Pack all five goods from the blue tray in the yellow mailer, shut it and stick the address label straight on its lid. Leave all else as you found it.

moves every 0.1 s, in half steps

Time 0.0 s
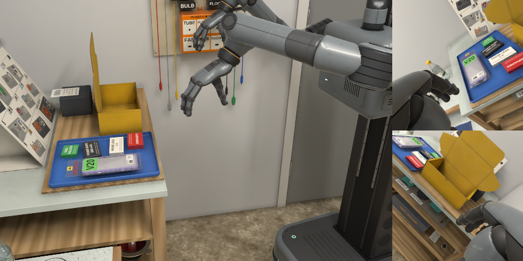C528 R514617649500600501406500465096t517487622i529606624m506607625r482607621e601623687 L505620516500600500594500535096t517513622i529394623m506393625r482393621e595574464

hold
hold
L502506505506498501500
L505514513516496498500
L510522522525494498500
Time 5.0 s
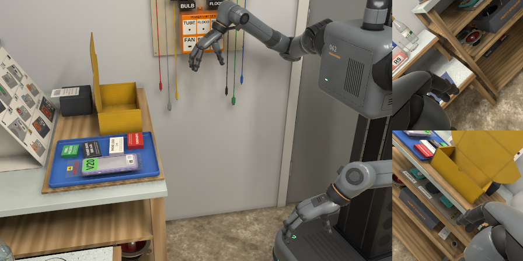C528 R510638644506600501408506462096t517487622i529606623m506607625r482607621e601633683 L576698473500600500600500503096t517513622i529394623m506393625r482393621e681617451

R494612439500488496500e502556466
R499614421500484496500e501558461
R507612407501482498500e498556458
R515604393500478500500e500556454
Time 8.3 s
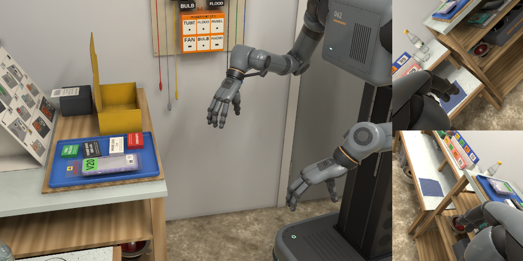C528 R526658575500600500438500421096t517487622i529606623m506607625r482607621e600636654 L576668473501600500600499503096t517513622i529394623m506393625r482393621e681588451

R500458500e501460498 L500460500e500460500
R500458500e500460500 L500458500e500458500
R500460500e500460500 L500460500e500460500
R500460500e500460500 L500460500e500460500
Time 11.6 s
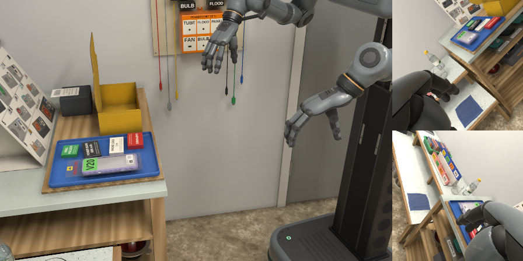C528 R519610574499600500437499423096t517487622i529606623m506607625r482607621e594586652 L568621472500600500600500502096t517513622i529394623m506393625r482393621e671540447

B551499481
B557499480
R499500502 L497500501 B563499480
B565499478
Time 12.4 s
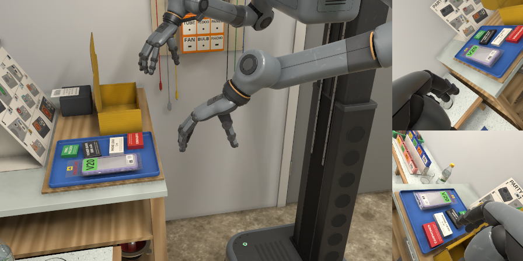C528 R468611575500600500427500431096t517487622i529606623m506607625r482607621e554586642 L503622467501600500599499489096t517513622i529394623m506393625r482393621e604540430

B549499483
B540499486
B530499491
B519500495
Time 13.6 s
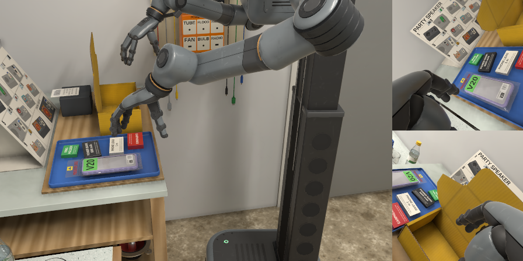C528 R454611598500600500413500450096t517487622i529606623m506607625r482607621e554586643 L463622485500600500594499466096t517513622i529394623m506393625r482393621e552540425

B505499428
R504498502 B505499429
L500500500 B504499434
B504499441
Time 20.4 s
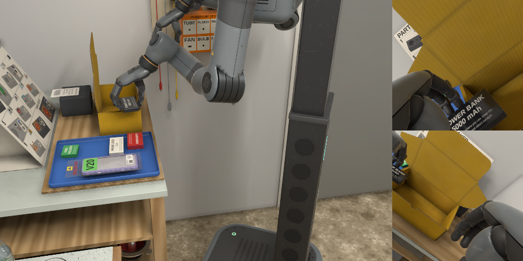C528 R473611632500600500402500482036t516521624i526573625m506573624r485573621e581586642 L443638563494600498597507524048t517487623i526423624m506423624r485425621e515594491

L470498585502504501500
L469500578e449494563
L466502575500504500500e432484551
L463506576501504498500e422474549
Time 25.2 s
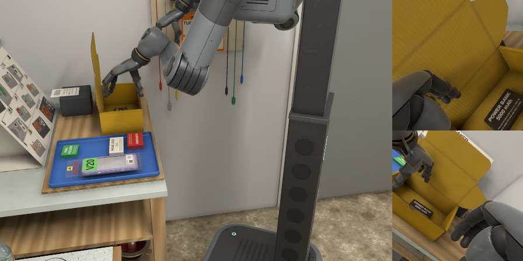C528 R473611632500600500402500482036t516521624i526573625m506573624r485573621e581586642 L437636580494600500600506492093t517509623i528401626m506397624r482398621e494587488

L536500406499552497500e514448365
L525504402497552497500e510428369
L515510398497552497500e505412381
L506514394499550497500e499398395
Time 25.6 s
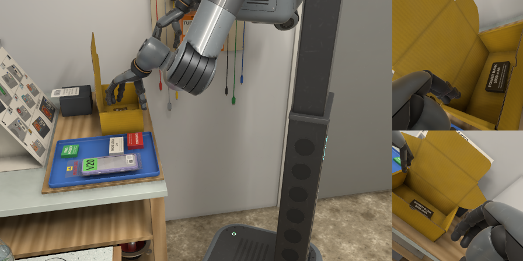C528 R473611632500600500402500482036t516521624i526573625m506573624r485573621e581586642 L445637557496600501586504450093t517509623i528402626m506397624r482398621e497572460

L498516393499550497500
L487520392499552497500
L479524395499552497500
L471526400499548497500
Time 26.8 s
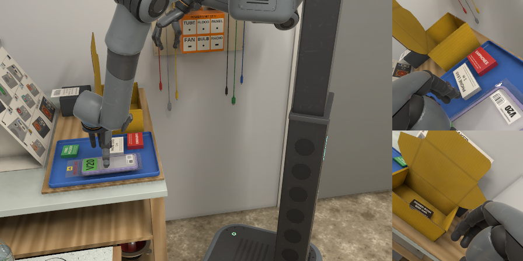C528 R473611632500600500402500482036t516521624i526573625m506573624r485573621e581586642 L433655508500600501522501402093t516509623i528402626m506397624r482398621e474533454

L500506500
hold
hold
L502510496499502502500
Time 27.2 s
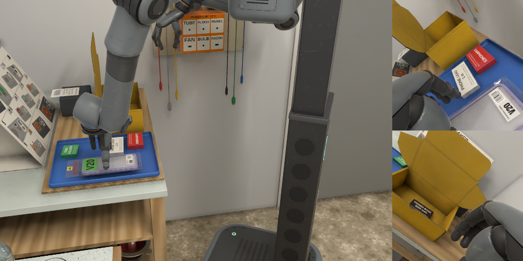C528 R473611632500600500402500482036t516521624i526573625m506573624r485573621e581586642 L433655508500600500521500402093t516509623i528402626m506397624r482398621e474534454

L501522494499504502500
L502524496
L500518500
L500514500
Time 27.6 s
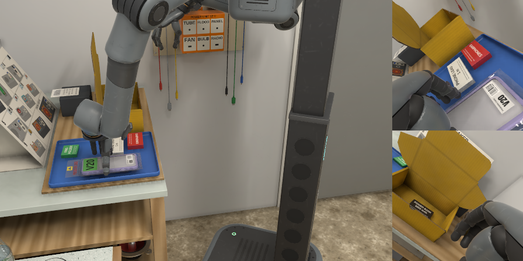C528 R473611632500600500402500482036t516521624i526573625m506573624r485573621e581586642 L433660507500600500520500402093t516509623i528402626m506397624r482398621e474537455

L502512501
L500508500
hold
hold
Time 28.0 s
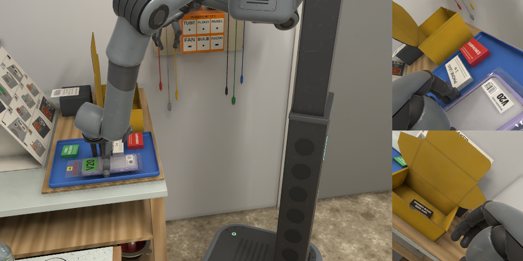C528 R473611632500600500402500482036t516521624i526573625m506573624r485573621e581586642 L433662507500600500520500402093t516509623i528402626m506397624r482398621e474539456

hold
Lt500493501i500501499m500506501r500504500
Li499507499r501510500
Lt500499500i500500499m500506500
Li501495499m500505500r500499500
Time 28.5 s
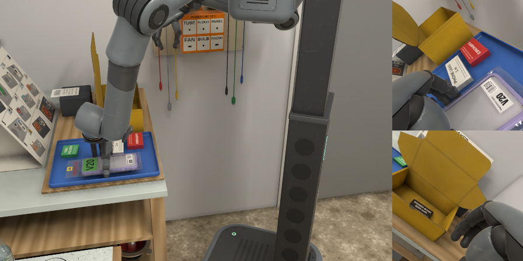C528 R473611632500600500402500482036t516521624i526573625m506573624r485573621e581586642 L433662507500600500520500402087t516507623i528404626m506402625r483404621e474539456

Lm500505500
Lt500493502i500502500m500499500r500500499
Lt500487502i499508501m500501500r500500499
Lt500483502i499510501m500503500r500501500
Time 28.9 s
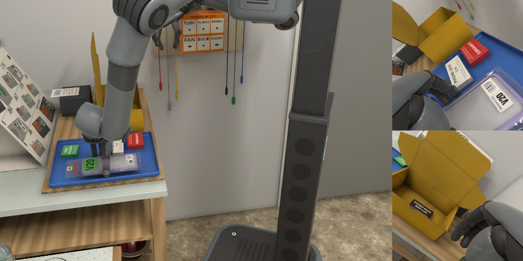C528 R473611632500600500402500482036t516521624i526573625m506573624r485573621e581586642 L433662507500600500520500402087t517506624i528403625m506403625r483403621e474539456

Lt500485502m500506500r500504501
hold
Lr500503500
hold
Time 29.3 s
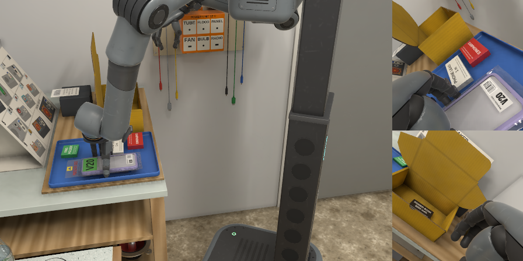C528 R473611632500600500402500482036t516521624i526573625m506573624r485573621e581586642 L433662507500600500520500402085t516505624i528404625m506403625r483403621e474539456

L501494498
L501484498
L505468509500496500500
L515456522500486500500r500504501
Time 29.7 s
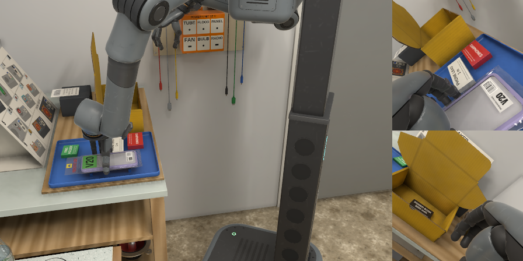C528 R473611632500600500402500482036t516521624i526573625m506573624r485573621e581586642 L434658508500600500521500402085t516505624i528404625m506403624r483403621e474536454

L523456534501478503500
L529466539501474503500
L531474539502474501500r500502500
L529474543502472501500
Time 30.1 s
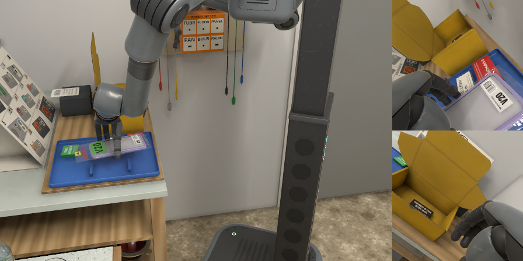C528 R473611632500600500402500482036t516521624i526573625m506573624r485573621e581586642 L440650516499600501538501408085t516505624i528404625m506403625r483403621e485537446

L532470557503464503500e586566472
L535464571502456505500e591582485
L527462584502452505500
L518466590502452505500
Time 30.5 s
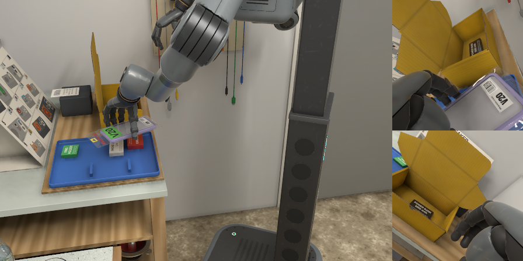C528 R473611632500600500402500482036t516521624i526573625m506573624r485573621e581586642 L446643530497600501565503424085t516505624i528404625m506403625r483403621e503553443

L508472597503454503500
L502476603503456503500
L494480606503458503500e509604595
L492484605501458503500e497592608
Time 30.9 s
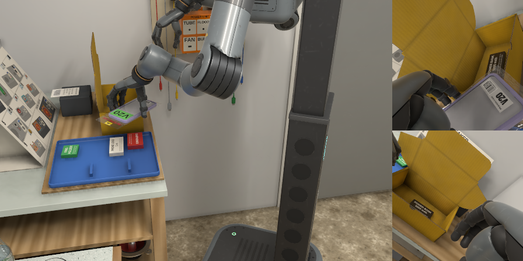C528 R473611632500600500402500482036t516521624i526573625m506573624r485573621e581586642 L447638552494600501587506451085t516505624i528404625m506403625r483403621e510577459

L486488603501458503500e492578621
L481492601500458504500e490562626
L476498592502460505500e484546624
L472502586503462503500e482530618
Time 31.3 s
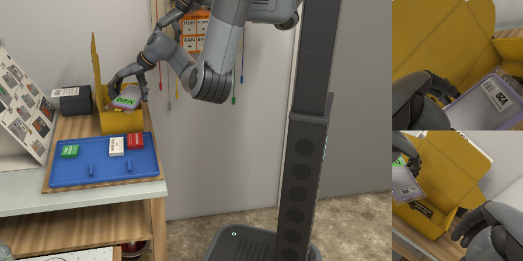C528 R473611632500600500402500482036t516521624i526573625m506573624r485573621e581586642 L443636571492600500597508477085t516505624i528404625m506403625r483403621e507591485

L464508578501462503500e479516615
L463510576501462503500e462500608
L461512575503462503500e439482598
L462510569503466503500e441472592
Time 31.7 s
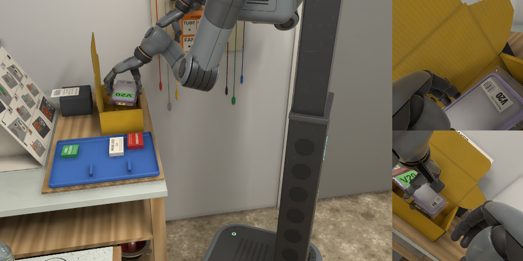C528 R473611632500600500402500482036t516521624i526573625m506573624r485573621e581586642 L436638588490600498599510506085t516505624i528404625m506403625r483403621e499591510

L474506541501478503500e469480558
hold
hold
hold
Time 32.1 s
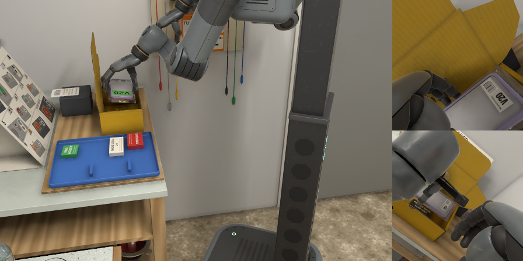C528 R473611633500600500402500482036t516521624i526573625m506573624r485573621e581586642 L431639596489599497597511520085t516505624i528404625m506403625r483403621e495589517

hold
hold
L494508499
L490516498501500498500t501487502i500506501r500503501
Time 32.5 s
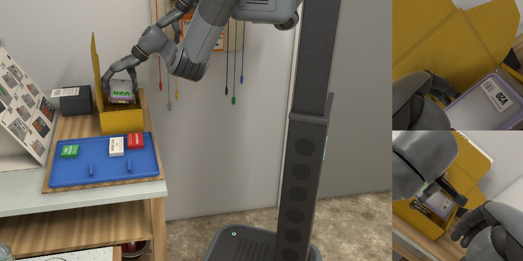C528 R473611632500600500402500482036t516521624i526573625m506573624r485573621e581586642 L431639595489599498597511519085t516505624i528404625m506403625r483403621e494589517

L493524497
L497532497
L500538500
L500540500
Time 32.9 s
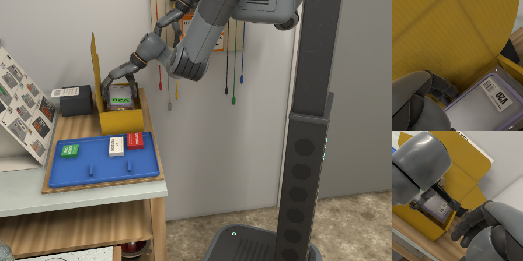C528 R473611632500600500402500482036t516521624i526573625m506573624r485573621e581586642 L430647595490599498598510519085t517506624i528404625m506404625r483404621e495588518

L502544501t500487502i500506501r500501500
L502548501
L500546500
L499538497502500496500
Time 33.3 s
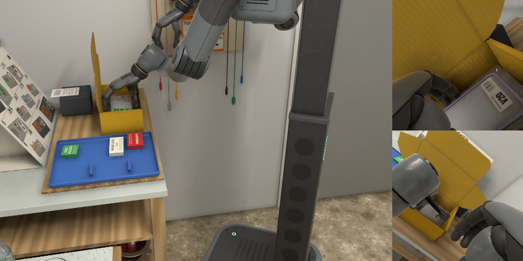C528 R473611632500600500402500482036t516521624i526573625m506573624r485573621e581586642 L430657595490599498598510519085t517506624i528404625m506404625r483403621e495588521

L498528499502500494500
L498520499501500492500
L500510500
L500504500501500498500
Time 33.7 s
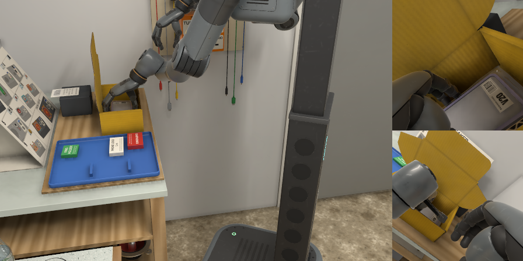C528 R473611632500600500402500482036t516521624i526573625m506573624r485573621e581586642 L430661595494600499598506519085t516506624i528404625m506404625r483403621e495588523

hold
hold
L500500500
hold
hold
hold
L500500500
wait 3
Lt500491501i500504500m500503500
Lt500497500i500501500m500501500r500501500
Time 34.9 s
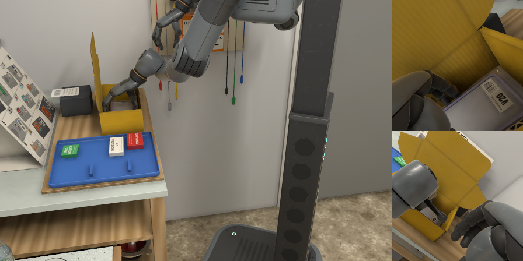C528 R473611632500600500402500482036t516521624i526573625m506573624r485573621e581586642 L430661595495600499598505519086t516506623i528404625m506403625r483403621e495588523

Lt500501500i500499500m500499500r500499500
Lt500501500i500498500m500498500r500498500
Lt500501500r500498500
hold
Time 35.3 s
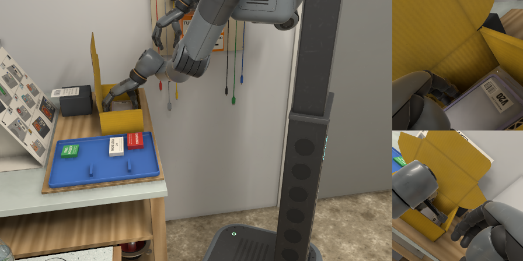C528 R473611632500600500402500482036t516521624i526573625m506573624r485573621e581586642 L430661595495600499598505519090t516508623i528402625m506402625r483401621e495588523

Lm500499500r500499500
hold
Lm500499500
Lt500499501
hold
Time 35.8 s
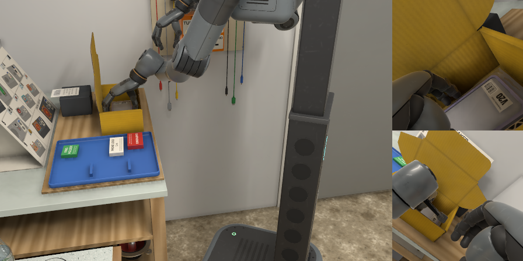C528 R473611632500600500402500482036t516521624i526573625m506573624r485573621e581586642 L430661595495600499598505519090t516508623i528402625m506401625r483401621e495588523

L500490500t501494501i500503500m500503500r500503500
L499450497t501494500i500504500m500505500r500504500
L500412496i500504500r500505500
L503396493t500497500i500504500m500504500r500505500e491502470
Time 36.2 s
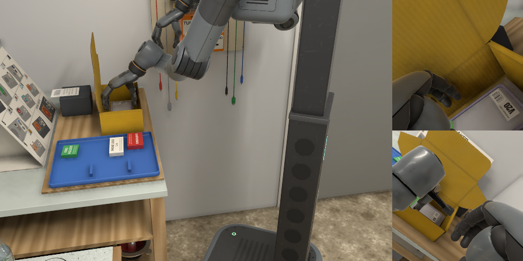C528 R473611632500600500402500482036t516521624i526573625m506573624r485573621e581586642 L430651595495600499598505519079t517502624i528406625m506406625r483404621e496589519

L511400485500504500500t500499500i500501500m500501500e486500461
L531426459498522499500t500493501i500503500m500502500e501508422
L550454430497538497500t500498500i500501500r500501500e519512384
L560468415499544497500t500497500i500501500e527502366
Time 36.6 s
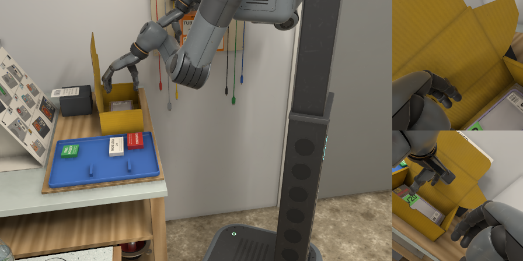C528 R473611633500600500402500482036t516521624i526573625m506573624r485573621e581586642 L436634586495600500600505505072t517497624i528409625m506408625r483408621e496590503

L562472411499546497500t500493500i500504500m500503500
L560474410499548497500t500499500i500501500m500501500
L553470412498548499500t500502500i500499500m500499500
L531462411496548498500
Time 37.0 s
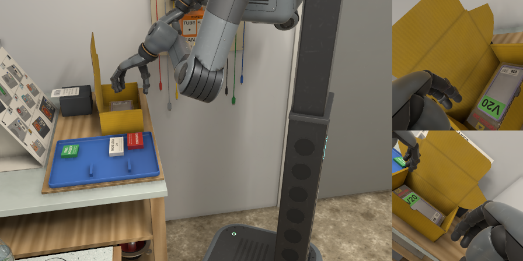C528 R473611632500600500402500482036t516521624i526573625m506573624r485573621e581586642 L448627567495600501595505470069t517495624i527410625m506409625r483408621e502584473

L507454414497548497500m500499500e491408379
L473446421499544497500e472392397
L448442428499540497500
L434442437499536497500
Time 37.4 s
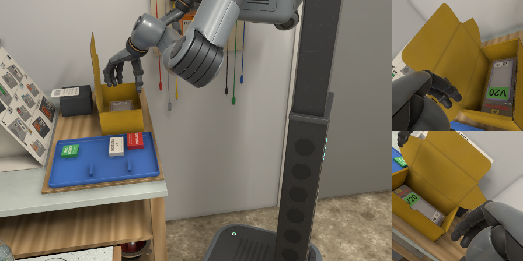C528 R473611632500600500402500482036t516521624i526573625m506573624r485573621e581586642 L444616550497600501580503440072t517497624i528409625m506408625r483408621e498562451

L426448444499536497500
L418466448499538497500
L414490448499540497500
L418530458499538497500
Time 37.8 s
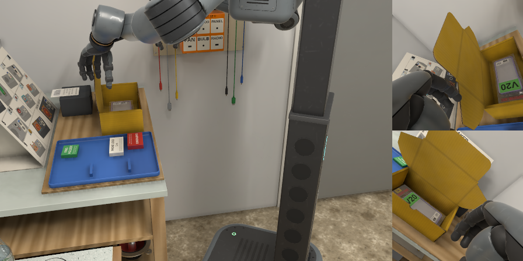C528 R473611632500600500402500482036t516521624i526573625m506573624r485573621e581586642 L427609538498600500559501419072t517497624i528409625m506408625r483408621e489539445

L429566472501536498500
L442590484500532500500
L450596490498530499500
L455598489498528499500
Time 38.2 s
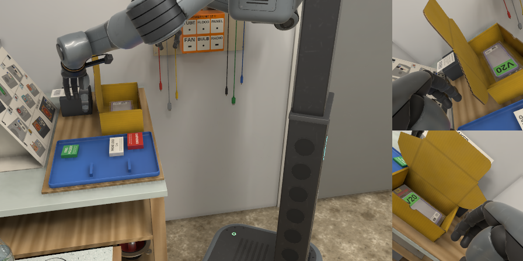C528 R473611632500600500402500482036t516521624i526573625m506573624r485573621e581586642 L413627533500600501537501407072t517497624i528409625m506408625r483408621e479544453

L454598491500528500500
L454598491497530501500
L458596491497528501500
L474584495500518500500
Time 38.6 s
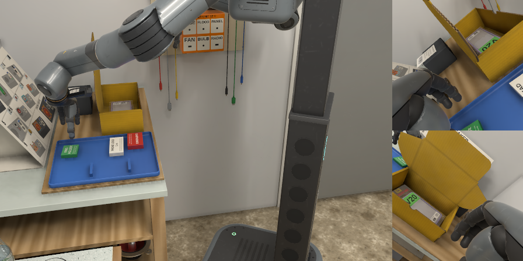C528 R473611632500600500402500482036t516521624i526573625m506573624r485573621e581586642 L403648532500600500517500401072t517497624i528409625m506408625r483408621e472558469

L486568496
L495538496
hold
hold
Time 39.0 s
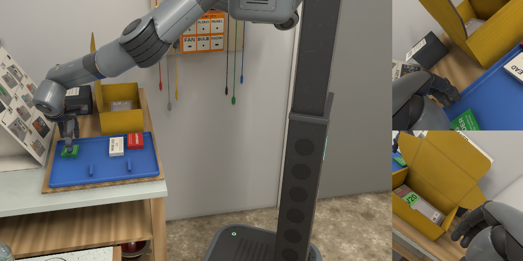C528 R473611632500600500402500482036t516521624i526573625m506573624r485573621e581586642 L402657532500600501514501401072t517497624i528409625m506408625r483408621e471564477

hold
hold
L498502499
L498512499
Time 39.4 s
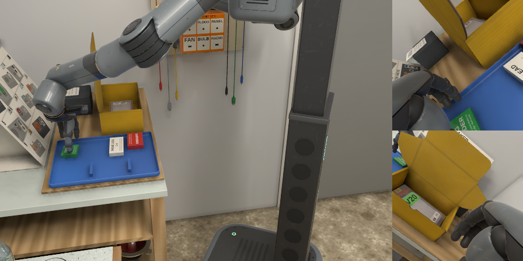C528 R473611632500600500402500482036t516521624i526573625m506573624r485573621e581586642 L402657532500600501514500401072t517497624i528409625m506408625r483408621e471564477

L500520500500502500500
L500522500
L498518499
L500516500
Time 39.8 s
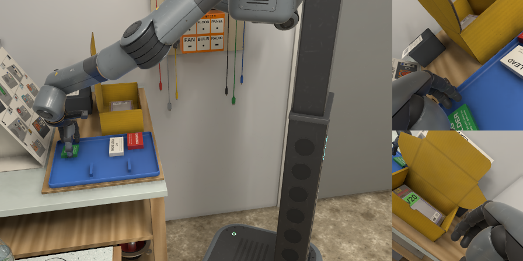C528 R473611632500600500402500482036t516521624i526573625m506573624r485573621e581586642 L401661531500600500513500401072t517497624i528409625m506408625r483408621e471566481

L500514500
hold
hold
hold
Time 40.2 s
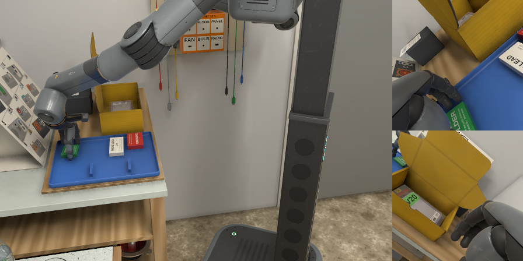C528 R473611632500600500402500482036t516521624i526573625m506573624r485573621e581586642 L401664532500600501513500401072t517497624i528409625m506408625r483408621e470567483

Lt500497500i500505500m500505500r500505500
Lt500491500i499510500m500511500r501511500
Lt500490500i499511500m500512500r501512500
Lt500491500i500504500m500505500r500505500
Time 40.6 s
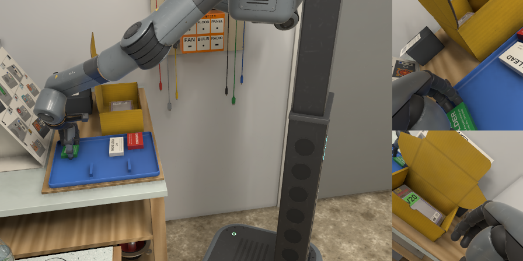C528 R473611632500600500402500482036t516521624i526573625m506573624r485573621e581586642 L401664531500600500513500401057t517491624i527418625m506418625r484419621e470567483

Lt500502500i500499500m500500499r500505500
Lt500496500i500502500m500501500r500501500
Lt500491499i500505499m500503499
Lt500487499i500507499m500504499r500502500
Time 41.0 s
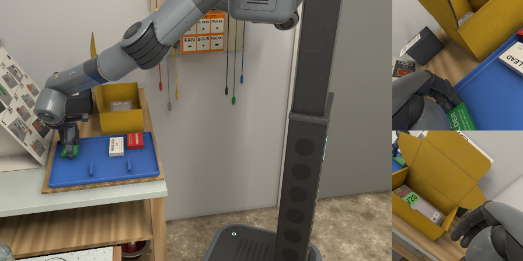C528 R473611632500600500402500482036t516521624i526573625m506573624r485573621e581586642 L401664531500600500513500401056t517491624i527418625m506418624r484419621e470567483

Lt500489499
Lt501487499i499508500m500506500
Lr500503499
hold
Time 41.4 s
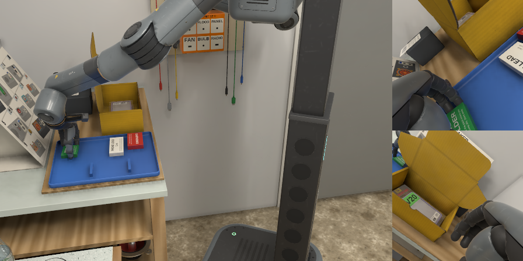C528 R473611632500600500402500482036t516521624i526573625m506573624r485573621e581586642 L401664531500600500513500401055t517491624i527419625m506419625r484419621e471567483

Lm500505499
hold
L500494500
L500484500
L512470497499494502500
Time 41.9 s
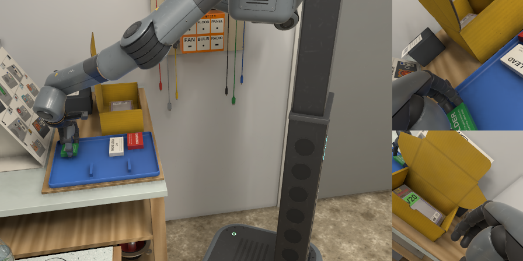C528 R473611632500600500402500482036t516521624i526573625m506573624r485573621e581586642 L401662531500600500513500401055t517491624i527420625m506420625r484420621e471566481

L534460493499486502500
L559460488500476500500
L585468484500466500500e548452399
L598474485500460500500e557454407
